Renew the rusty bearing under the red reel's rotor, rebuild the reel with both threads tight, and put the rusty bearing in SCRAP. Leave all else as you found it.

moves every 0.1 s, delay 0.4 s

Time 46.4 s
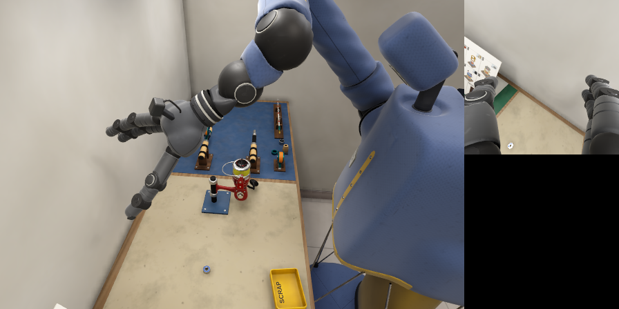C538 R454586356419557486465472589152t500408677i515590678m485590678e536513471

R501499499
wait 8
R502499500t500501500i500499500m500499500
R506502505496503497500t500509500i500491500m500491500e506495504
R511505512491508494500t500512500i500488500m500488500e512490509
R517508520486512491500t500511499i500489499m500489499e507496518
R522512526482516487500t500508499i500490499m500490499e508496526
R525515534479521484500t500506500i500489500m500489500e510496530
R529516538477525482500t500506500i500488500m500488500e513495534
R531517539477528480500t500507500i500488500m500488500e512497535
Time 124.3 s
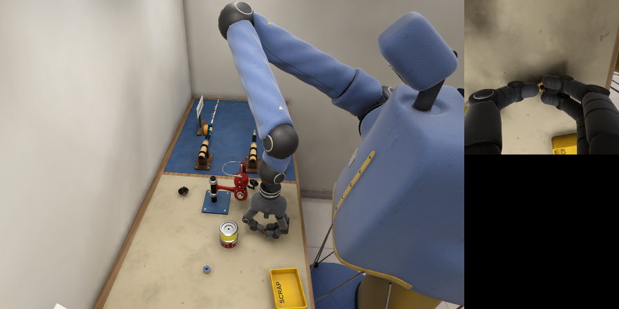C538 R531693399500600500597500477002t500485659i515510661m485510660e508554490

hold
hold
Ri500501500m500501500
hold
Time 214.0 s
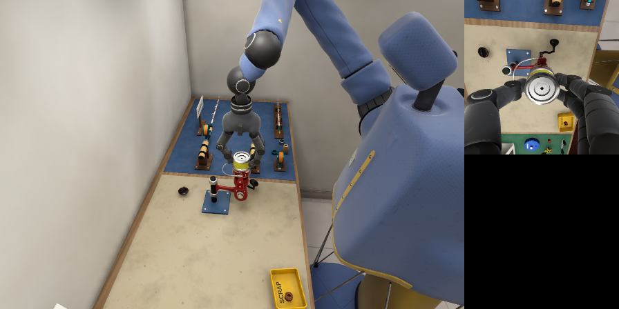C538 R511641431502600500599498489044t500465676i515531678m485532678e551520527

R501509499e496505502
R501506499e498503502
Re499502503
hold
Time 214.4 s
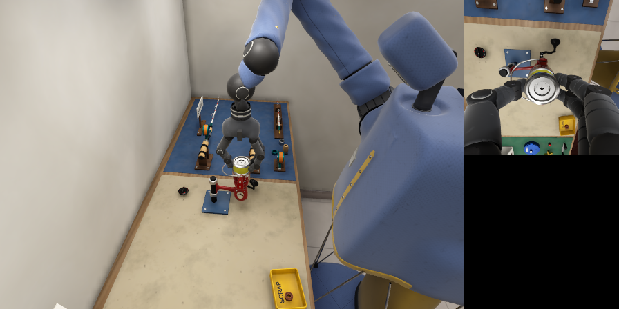C538 R511647431503600500599497489044t500465676i515531678m485532678e548522527

hold
R501500499500500500500t500514496i500488497m500488497
Rt500505499i500496499m500496499
Rt500499500i500501500m500501500
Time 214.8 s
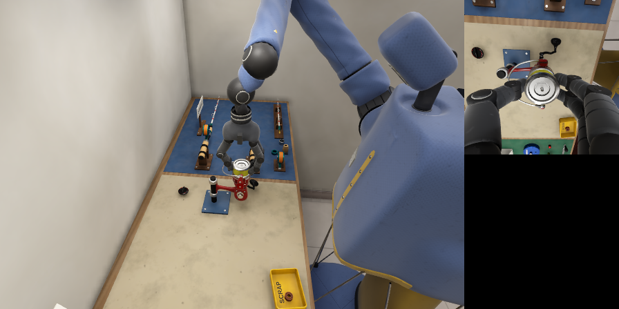C538 R511649431502600500599498489044t500465676i515531678m485532678e547523527

Rt500498500i500502500m500502500
Rt500497500i500503500m500503500
Rt500496500i500504500m500504500
Rt500491500i500510500m500509500
Rt500494500i500509500
Rm500505500
hold
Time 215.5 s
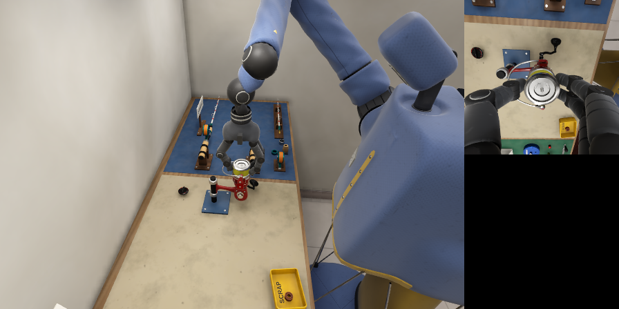C538 R511649431502600500599498489051t500461676i515534678m485536678e547523527

R500498498
R500492498
R501485499
R501478499
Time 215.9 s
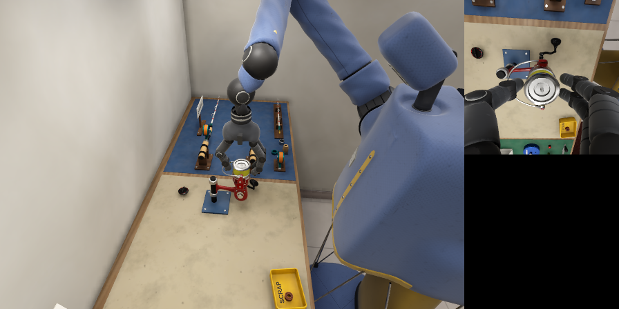C538 R511649431502600500599498489065t500455676i515543678m485543678e547523527

R501473498500500501500e516488502
R501472498e517486500
R501474498501500502500
R500485498
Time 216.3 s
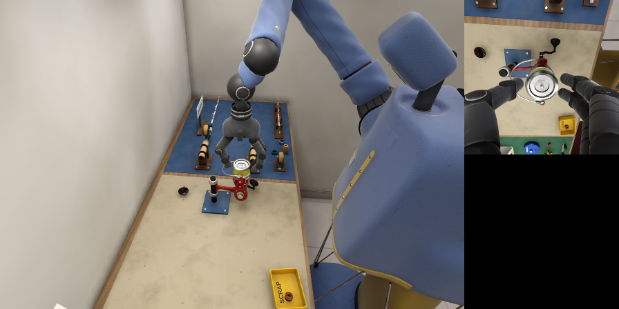C538 R511645431502600500599498489065t500455676i515543678m485543678e548522527

R501495499
hold
hold
Ri500501500m500501500
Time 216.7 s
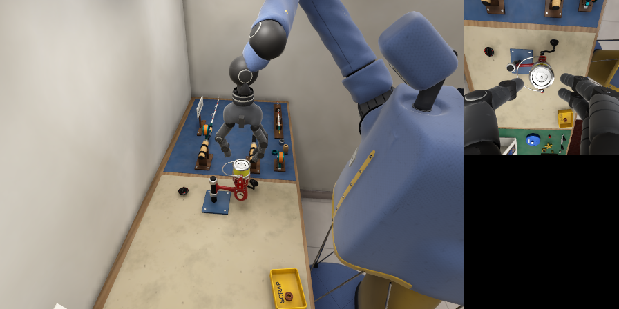C538 R511633430500600500599500489065t500455676i515543678m485543678e556516527

Rt500493503i500507502m500507502
Rt500479505i500519503m500519503
Rt500467503i500534502m500534502
Rt500466498i500534499m500534499
Rt500475496
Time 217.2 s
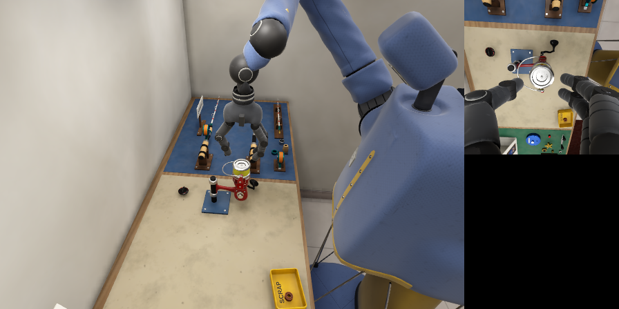C538 R511634431500600500599500489066t500455676i515544678m485544678e556516527

Rt500486497i500515497m500515497
Rt500493498i500508498m500508498
hold
R498499499t500503500i500497500m500496500
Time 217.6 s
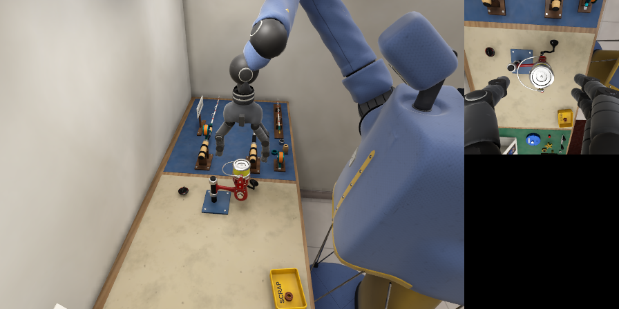C538 R511634431500600500599500489140t500418679i515580681m485580680e556516527

R486499503500498500500t500512500i500488500m500488500
R472500506500497500500t500512500m500489500
R460500509500495500500t500510499i500490499m500490499e491504496
R453501512500492500500t500507499i500490499m500490499e490503492
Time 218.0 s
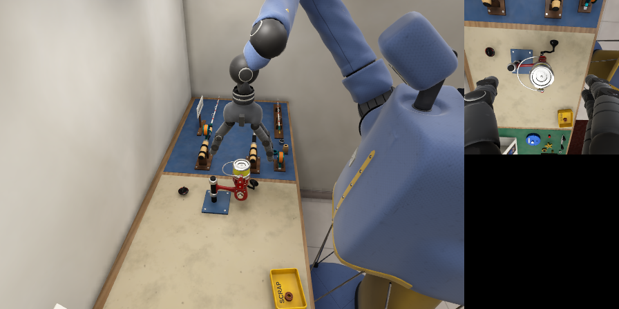C538 R511634431500600500599500489152t500408677i515590678m485590678e556516527

R451500512500491501500t500506500i500489500m500489500e489504491
R450500513500491501500t500506500i500488500m500488500e487505490
R450500513501490502500t500507500i500488500m500488500e486504487
R451502512501489502500t500508500i500488500m500488500e485505486
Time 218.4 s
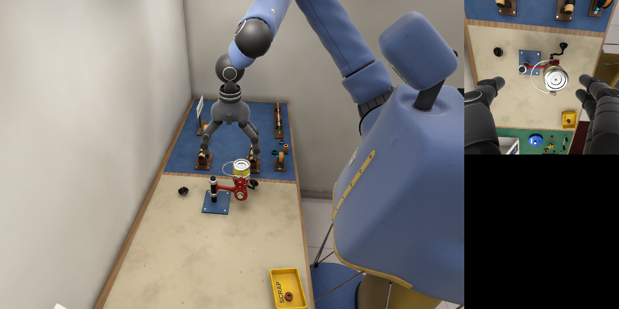C538 R497634434501600500600499496130t500423677i515575678m485575678e552517525

R454510511500489501500t500508500i500488500m500488500e481509487
R457520511500489501500t500508500i500488500m500488500
R468533508501490502500t500509500i500488495m500488494
R482544504501491502500t500509500i500488489m500488489
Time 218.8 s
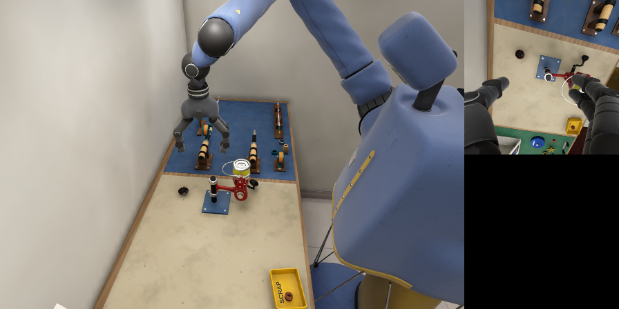C538 R475635440501600500599499511106t500431677i515560678m485560678e546519519

R493549501500492502500t500510500i500487484m500487484e479525502
R499550499500493501500t500510499i500496493m500496493e480525503
R501550499500495501500t500511492i500497493m500497493e479527504
R501549499t500512486i500498496e480528504
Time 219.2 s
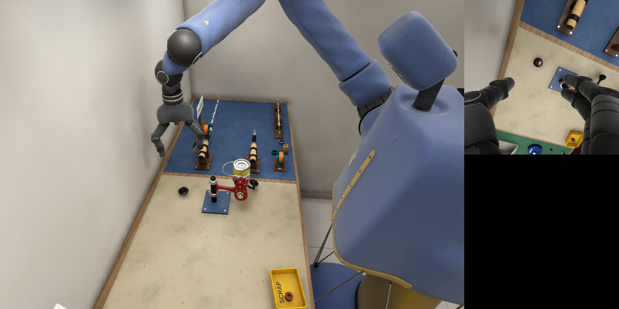C538 R458646445501600500596499526080t500442677i515544675m485544675e536527515

R501541498500499501500t500512484m500498497
R501531499t500508496i500497498m500497498
R501516499t500497503i500500499m500499500
Rt500499499i500501500
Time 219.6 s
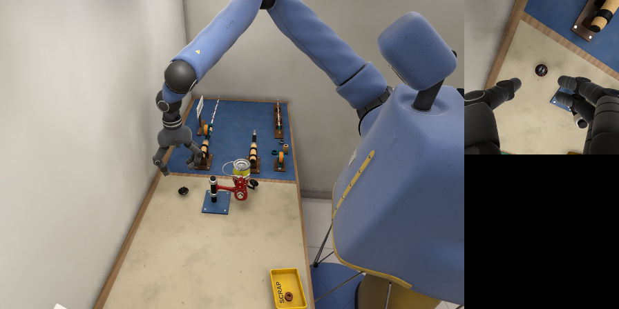C538 R457666445501600500594499535060t500453674i515536664m485535663e529535516

Rt500502498i500498500m500498500
Rt500508497i500495499m500495499
Rt500501497i500501501m500501500
Rt500499497
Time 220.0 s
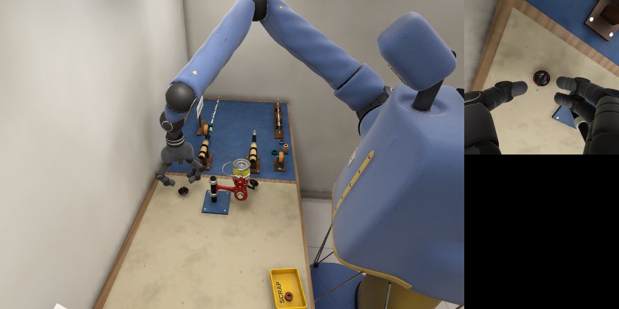C538 R457681445500600500593500536048t500462665i515533659m485533660e524543516

R501499499i500503501
R501504499
R501513499
R501519499
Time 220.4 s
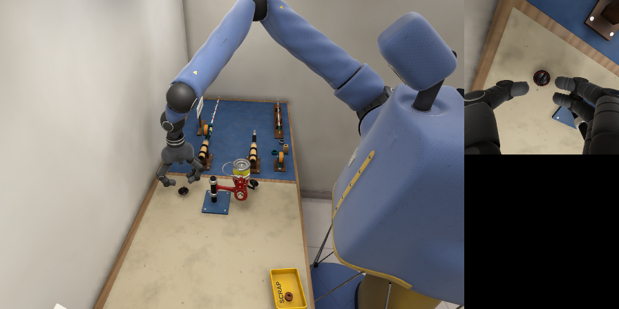C538 R457680445500600500593500536040t500467661i515530659m485530659e524543517

R500519499
R501515499
R501511499e495507499
R501506499
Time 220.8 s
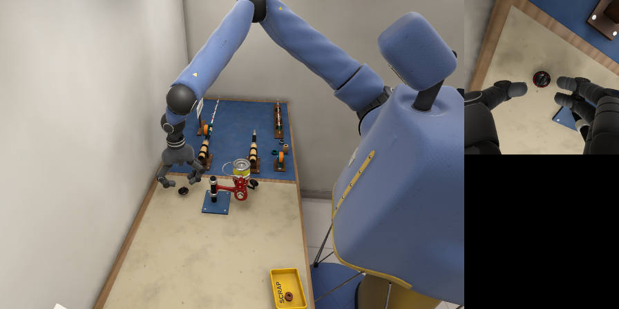C538 R457685445500600500593500536045t500465659i515533660m485533660e522546517

R501502498
hold
hold
Rt500503500i500495500m500495500
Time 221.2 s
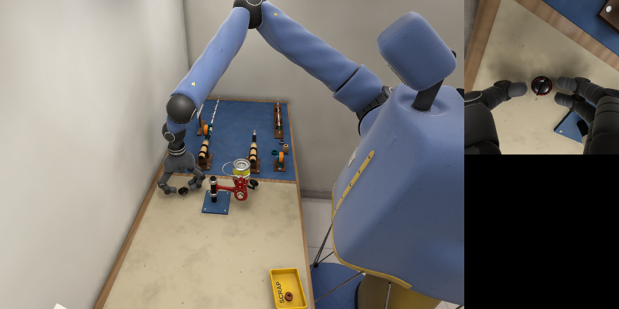C538 R457691445500600500593500536045t500465659i515533660m485533660e520549517

hold
Rt500504500i500495500m500495500
Rt500505500i500495500m500495500
Rt500505500i500495500m500495500
Ri500495500m500495500
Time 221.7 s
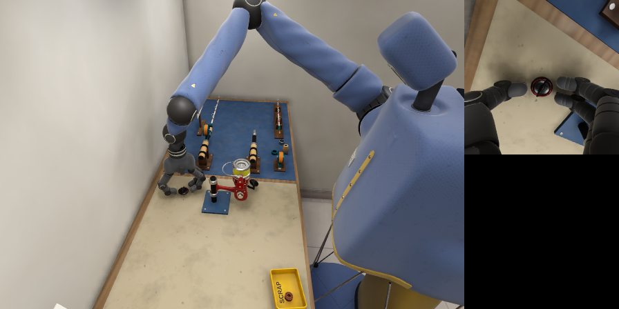C538 R457692445500600500593500536042t500467659i515531660m485531660e519549516

Rt500503500i500495500m500495500
Rt500498500i500495500m500500501
Rt500501499i500498499m500498499
Rt500506496i500495497m500495497
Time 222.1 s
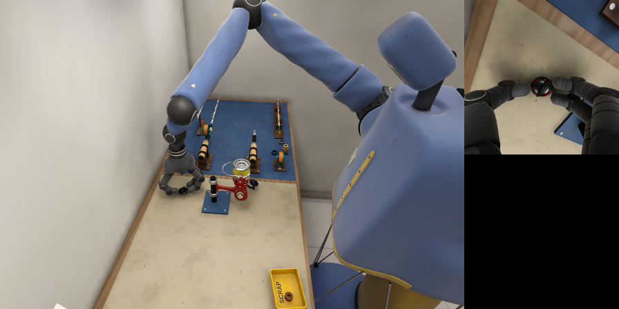C538 R457692445500600500593500536030t500472659i515525660m485525660e519549516

Rt500509496i500494497m500493497
Rt500507497i500495498m500495498
Rt500508496i500494497m500493497
Rt500509496
Rt500511496i500492497m500492497
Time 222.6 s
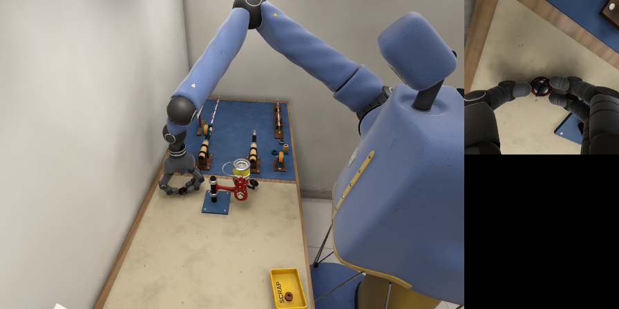C538 R457692445500600500593500536028t500472659i515522660m485523660e519549516

Rm500491497
Ri500491496
R501495499t500511495
R501489499m500490496
R500478499500497500500
R500466499500492500500t500512494
R501455499500482500500i500490495e517470494
R501446499500471500500e523462489
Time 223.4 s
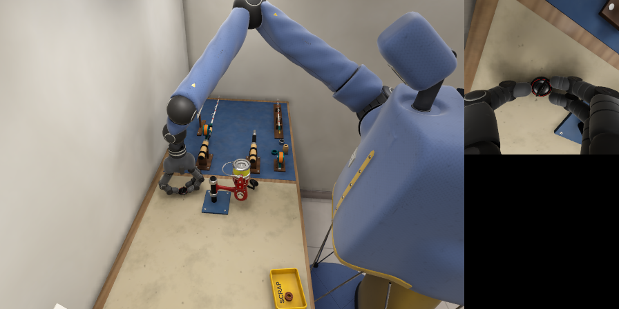C538 R457691445500600500593500536028t500472659i515522661m485523661e520549516

R500441499500462500500t500513494i500489495m500489495e526459486
R500441499500457500500t500513493e527460484
R502444498500454500500e528461482
R506448497500452499500e529463480
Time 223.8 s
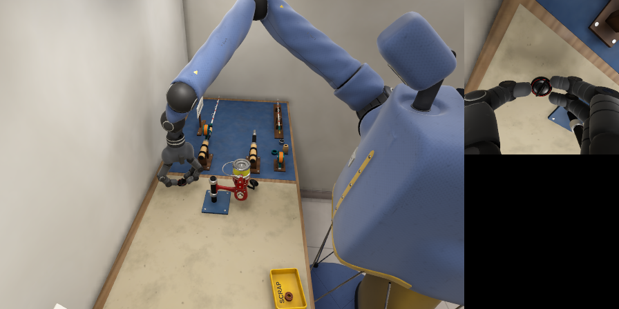C538 R457675445500600500584500554028t500472659i515522661m485523661e529535514

R516456495500452499500
R530468491500452500500
R542482488500453500500e526481503
R547492486500453500500e521489510
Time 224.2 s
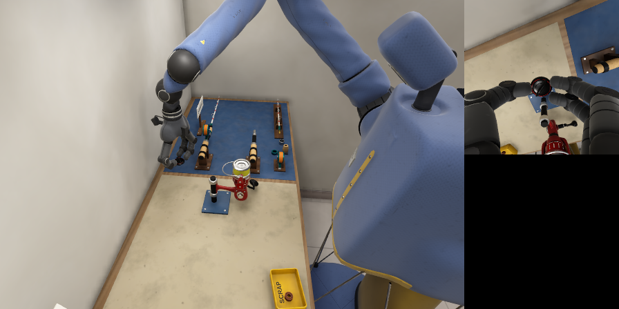C538 R458650445500600500532500595028t500472659i515522661m485523661e542516507

R549499486500452499500
R552502485500452499500
R555502483500455499500
R557502482500458499500
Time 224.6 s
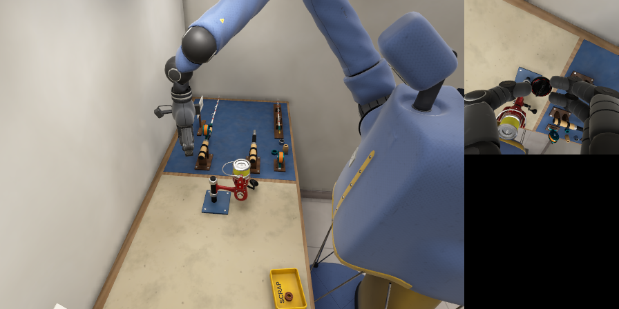C538 R472638441499600500461500592028t500472659i515522661m485523661e556506507

R552502484500465499500e522488501
R543501487499475499500e517491501
R529501491499485499500e510496503
R512501496
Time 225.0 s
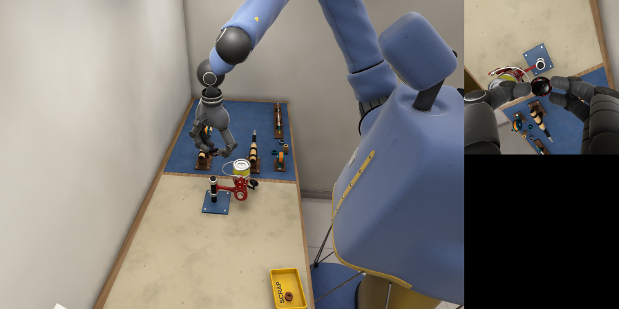C538 R492639436499600501414499551028t500472659i515522661m485523661e564500507

R502500498
hold
hold
hold
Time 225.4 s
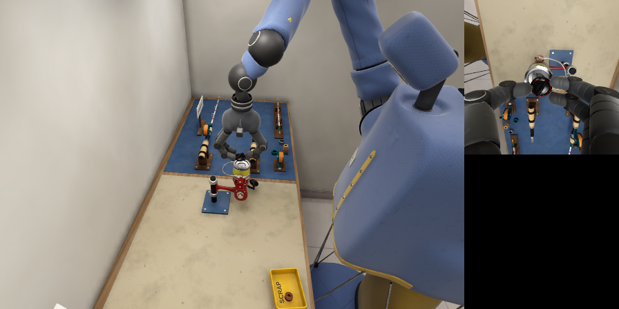C538 R511640431499600500401499511028t500472659i515522661m485523661e573496507

hold
R501498498
hold
hold
hold
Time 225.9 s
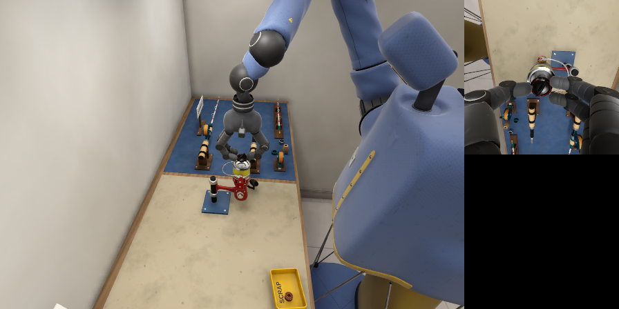C538 R511640431500600500401500512028t500472659i515522661m485523661e573496507

R501504498
R501508498
R500509499
R500507499
R501505498
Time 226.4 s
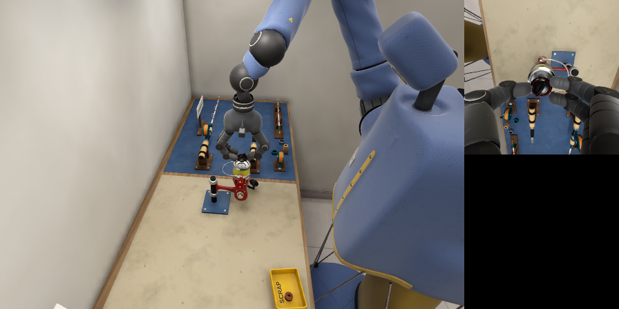C538 R511639430500600500401500512028t500472659i515522661m485523661e573496507

R501504498
hold
R501500499
hold
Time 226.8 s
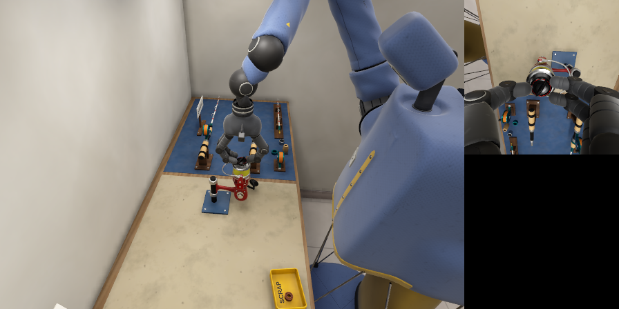C538 R511644430500600500401500512028t500472659i515522661m485523661e569497507

hold
R501499499500520500500t500517491i500486493m500486493e497503503
R501499499500540500500t500518491i500485493m500485493
R501499499500547500500t500518490i500485492e494507509
R501499499501548500500
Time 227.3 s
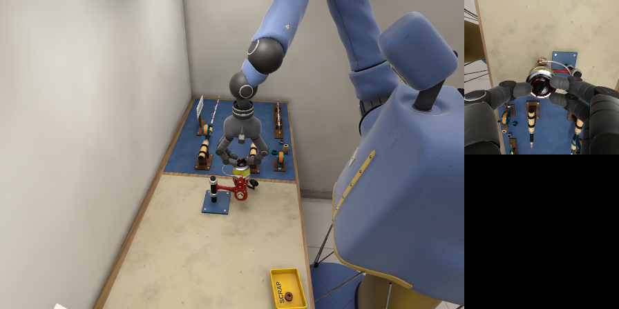C538 R511645430500600500401500512028t500472659i515522661m485523660e569498507

R501499499501549500500e493507508
R501499499500548500500
R501499499500547500500e494507509
R501499499500548500500
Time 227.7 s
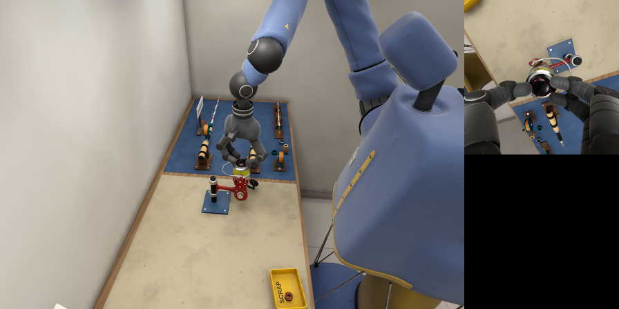C538 R511645430500600500418500557028t500472659i515522661m485523661e567499509

R501499498501548500500e494507507
R501499498501548500500
R501499498501548500500e494506506
R501499498500547500500
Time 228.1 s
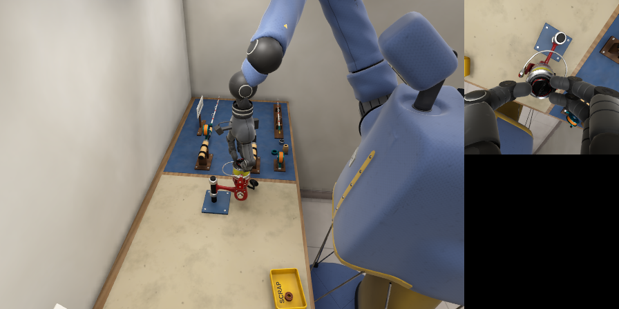C538 R511645430500600500486500599028t500473659i515522661m485523661e564503513

R501499498500548500500e494506507
R501499498501548500500
R501499498501548500500e494507505
R500499498500548500500
